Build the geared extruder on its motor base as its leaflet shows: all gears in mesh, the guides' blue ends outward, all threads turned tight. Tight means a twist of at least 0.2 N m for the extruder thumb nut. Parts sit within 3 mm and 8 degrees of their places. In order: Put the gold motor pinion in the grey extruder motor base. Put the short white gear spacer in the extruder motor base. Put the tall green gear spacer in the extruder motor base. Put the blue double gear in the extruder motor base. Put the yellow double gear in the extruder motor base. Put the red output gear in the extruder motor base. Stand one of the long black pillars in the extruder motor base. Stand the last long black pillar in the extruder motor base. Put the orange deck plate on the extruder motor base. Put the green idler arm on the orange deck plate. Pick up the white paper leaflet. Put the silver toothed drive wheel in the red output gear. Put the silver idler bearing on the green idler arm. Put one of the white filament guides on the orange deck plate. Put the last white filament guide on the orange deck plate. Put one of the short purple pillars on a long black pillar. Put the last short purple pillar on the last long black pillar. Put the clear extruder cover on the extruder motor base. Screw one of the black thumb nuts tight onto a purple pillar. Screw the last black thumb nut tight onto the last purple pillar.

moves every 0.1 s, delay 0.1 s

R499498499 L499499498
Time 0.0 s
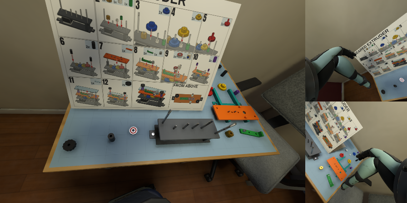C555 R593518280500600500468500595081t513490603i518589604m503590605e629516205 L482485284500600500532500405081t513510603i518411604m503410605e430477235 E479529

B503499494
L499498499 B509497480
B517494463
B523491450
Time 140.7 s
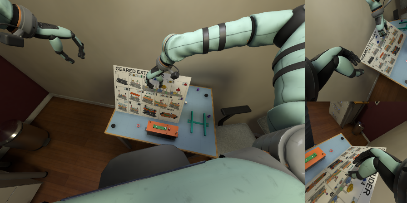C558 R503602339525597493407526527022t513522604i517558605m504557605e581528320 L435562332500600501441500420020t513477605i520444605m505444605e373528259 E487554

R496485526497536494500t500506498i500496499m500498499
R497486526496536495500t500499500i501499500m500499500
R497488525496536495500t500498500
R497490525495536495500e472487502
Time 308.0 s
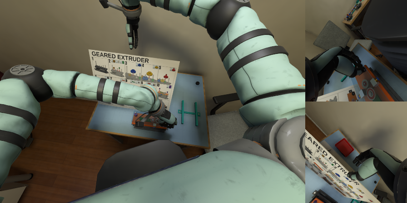C561 R479580362495587450510550586030t512518604i518560605m503561605e546536328 L517624288500600499403500523018t519476604i520448605m505444605e426559293 E483555

Lt497504500i500495500m500495500
Lt494511500i500488500m500490500
Lt493518500i500480500m500485500
Lt496518500i500480500m500484500
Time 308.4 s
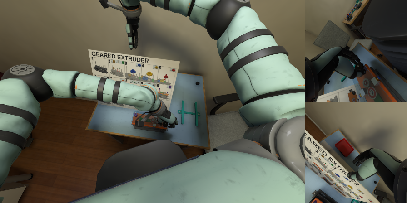C561 R479580362495587450510550586030t512518604i518560605m503561605e546536327 L517624288500600499403500523038t515486604i520436605m506435605e426559293 E483555

Lt498511500i500488500m500490500
Lm500495500
hold
hold
hold
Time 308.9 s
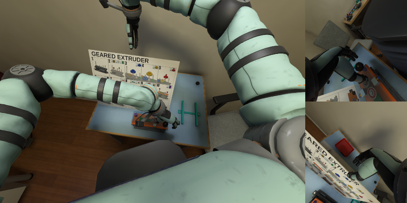C561 R479580362495587450510550586030t512518604i518560605m503561605e546536328 L517624288500600499403500523060t512497604i520424605m506425605e426559293 E483555

hold
L500498499
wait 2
L500498498
hold
L499497499501497500500
L500495499500494500500
L500493499500489500500
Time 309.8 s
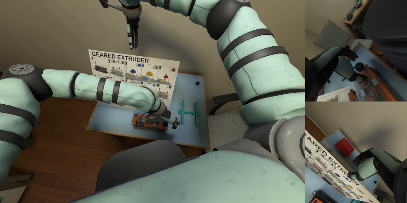C561 R479580362495587450510550586030t512518604i518560605m503561605e546536328 L517623288500600500402500521060t512497604i520424605m506425605e426558293 E483555

L499492499500483500500
L499492498500480500500
L500491498500478500500
L500491499500478500500
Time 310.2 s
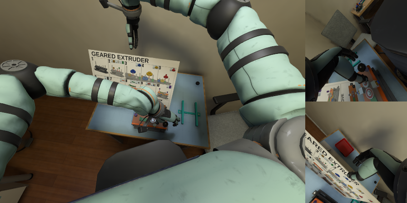C561 R479580362495587450510550586030t512518604i518560605m503561605e546536328 L517621289500600500400500498060t512497604i520424605m506425605e424556293 E483555

L500492499500480500500
L500495499500484500500
L500497499500489500500
hold
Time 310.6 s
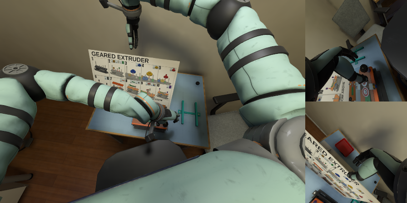C561 R479580362495587450510550586030t512518604i518560605m503561605e546536328 L517618289500600500405500469060t512497604i520424605m506425605e424559292 E483555

L500498498501499500500
hold
L500499499500500500500
hold
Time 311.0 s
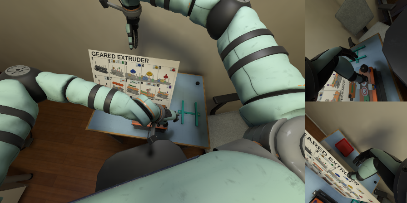C561 R479580362495587450510550586030t512518604i518560605m503561605e546536328 L517618289500600500407500464060t512497604i520424605m506425605e424559292 E483555

Lt500501500i499499500m500502499
Lt500504500i497494500m499517494
Lt500509500i495490500m499531480
Lt500511499i494489499m499534468
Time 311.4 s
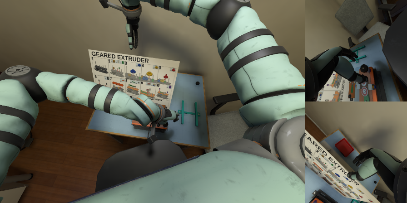C561 R479580362495587450510550586030t512518604i518560605m503561605e546536328 L517618289500600500407500464060t512498604i519423605m505429604e424559292 E483555

Lt500510499i495492499m500523467
Li498496499m500510476
Li499499499
Lm501501494
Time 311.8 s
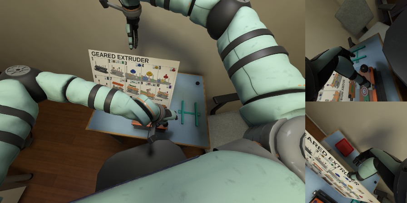C561 R479580362495587450510550586030t512518604i518560605m503561605e546536328 L517618289500600500407500464061t512510603i513411604m505463566e424559292 E483555

Lt500494501i499501500
Lt500489501i499506501
L499500498t500484501i499512502m500500499
Lt500487500i500516501
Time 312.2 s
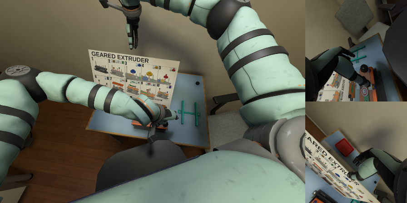C561 R479580362495587450510550586030t512518604i518560605m503561605e546536328 L517618289500600500407500464055t513506604i513413604m506464563e424559292 E483555

L499501498t500488500i500514500
L500501499i500511500
L500502499t500492500i500505500
L500503499t500494500i500505500
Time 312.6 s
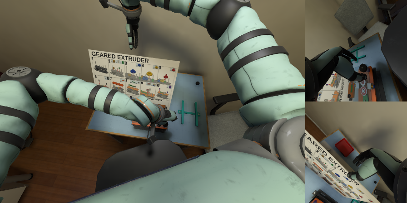C561 R479580362495587450510550586030t512518604i518560605m503561605e546536328 L517619289500600500407500464030t513490604i512431605m505463562e424561292 E483555

L500503499t500497500i500504500
L500503499t500501500i500501500
L500503499t501494499i501508499m500500499
L500503499t500501500i500501500m500500501
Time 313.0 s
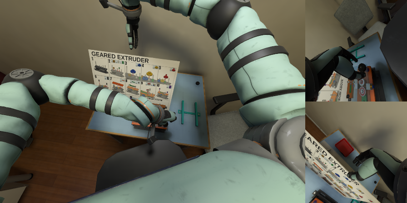C561 R479580362495587450510550586030t512518604i518560605m503561605e546536328 L517621289500600500407500464025t512486604i512435605m505464562e424562292 E483555

L499503499t501491499i501509499m500500499
L499503498t500501501i500498501m500500501
L500503498
L500503499
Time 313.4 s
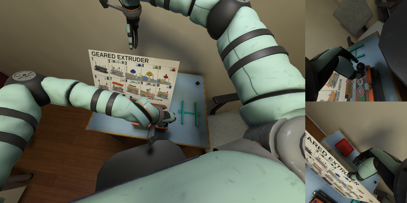C561 R479580362495587450510550586030t512518604i518560605m503561605e546536328 L517623288500600500407500464017t513482604i513441605m505464562e424563291 E483555

L500502499t500502500
hold
L500499499
hold
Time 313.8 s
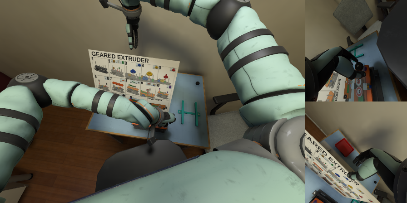C561 R479580362495587450510550586030t512518604i518560605m503561605e546536328 L517624288500600500407500464023t513485605i513437606m505464563e424565291 E483555

hold
L500499499500507500500
L500499499500514500500
L499499499500520500500
L499499498500525500500
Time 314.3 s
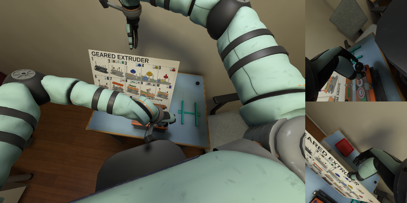C561 R479580362495587450510550586030t512518604i518560605m503561605e546536328 L517624288500600500401500483023t513485605i513437606m505464563e424560292 E483555

L500498499500527500500e509475506
L501498500500527500500
L500499500500527500500e507499501
L500499499500526500500
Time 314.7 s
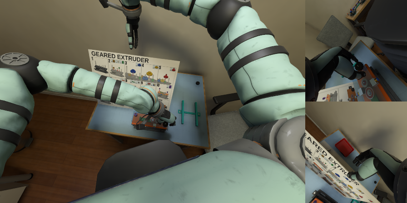C561 R479580362495587450510550586030t512518604i518560605m503561605e546536328 L517624289500600500402500519023t513485605i513437606m505464563e427552294 E483555

L500498497500523500500
L500498498500519500500
L500499498500513500500
L500499498500507500500
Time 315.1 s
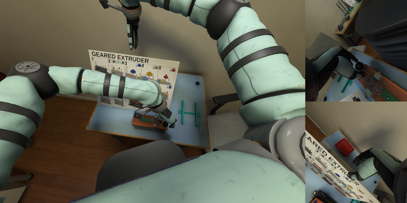C561 R479580362495587450510550586030t512518604i518560605m503561605e546536328 L517624288500600500414500551023t513485605i513437606m505464563e430558293 E483555

L499498499500503500500
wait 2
L500499499
Lt500496500i500504500
Lt500494500i500506500
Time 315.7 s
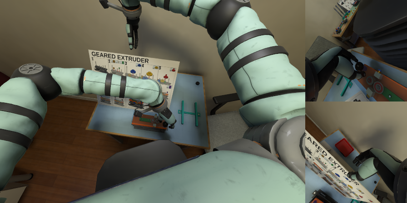C561 R479580362495587450510550586030t512518604i518560605m503561605e546536328 L517624289500600500415500553023t513485605i513437606m505464563e430559293 E483555

Li500507500
Lt500495500i500507500
Lt500495500i500507500
Li500502500
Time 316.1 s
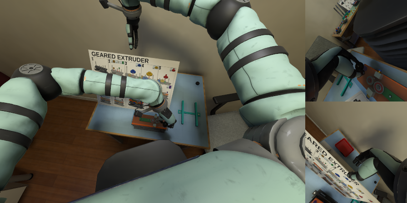C561 R479580362495587450510550586030t512518604i518560605m503561605e546536328 L517624289500600500415500553013t513479605i513443606m505464563e430559293 E483555

Lt500497499i500506498
Lt500491497i501512496m500500498
Lt501485495i503517494m500500497
Lt501484495i503518494
Lm500500497
Lm500500497
hold
Lm500500497
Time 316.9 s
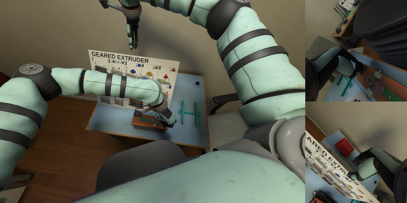C561 R479580362495587450510550586030t512518604i518560605m503561605e546536328 L517624289500600500415500553011t513478604i513445605m505463558e430559293 E483555

hold
hold
Lm500500498
hold
hold
Lm500499498
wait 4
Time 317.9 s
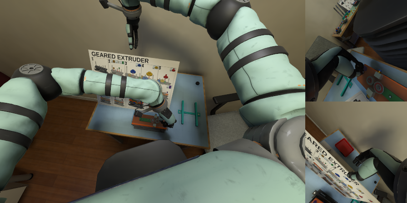C561 R479580362495587450510550586030t512518604i518560605m503561605e545536328 L517624289500600500415500553011t513477604i513445605m506462553e430559293 E483555

hold
L499498499
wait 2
Lt501491498i502509498m500500501
Lt500504500i500496500m500500502
Lt500505500i500495500
Lm500500502
Lm500500502
Lm500500502
